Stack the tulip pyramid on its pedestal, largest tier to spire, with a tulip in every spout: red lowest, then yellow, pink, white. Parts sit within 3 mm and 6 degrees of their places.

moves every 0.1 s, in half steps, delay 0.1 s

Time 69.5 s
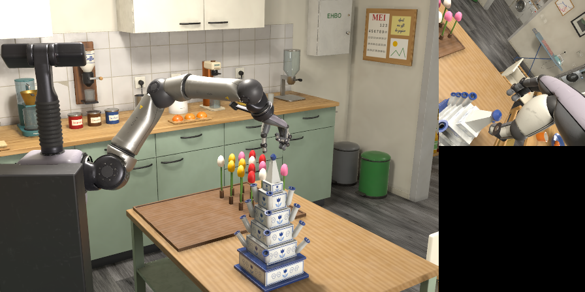C516 R538603604499600500586501552050t513508605i520570605m506571605r492534555e455566626

B547513500
B553515500
B558517500
B561518499
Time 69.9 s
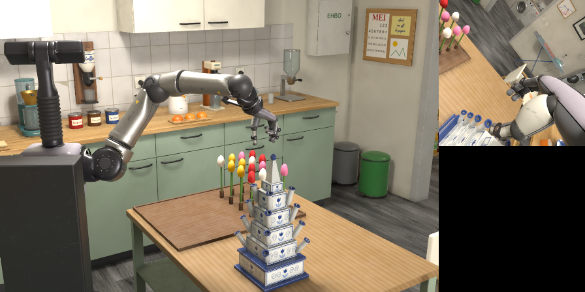C516 R531603628500600499585501552050t513508605i520570605m506571605r492534555e447566653

B562518499
B561517500
B557516500
B551515500
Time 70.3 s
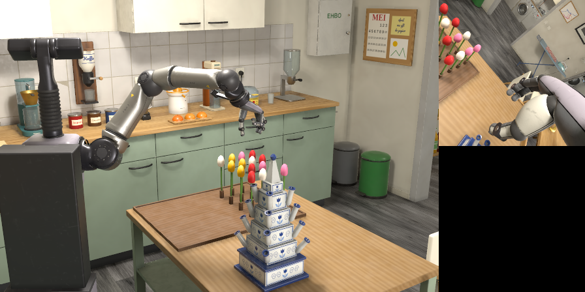C516 R523602655500600499586501552050t513508605i520570605m506571605r492534555e440566679

B543513500
B534510500
B524507500
B513504500
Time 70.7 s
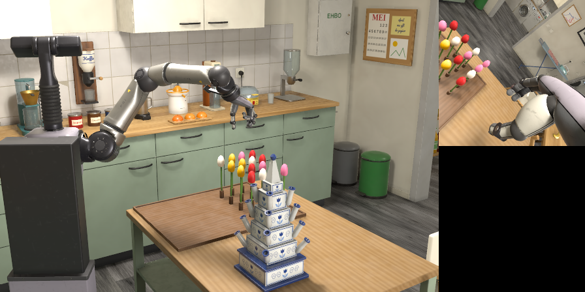C516 R518602673500600499586501552050t513508605i520570605m506571605r492534555e435566694

hold
hold
hold
hold
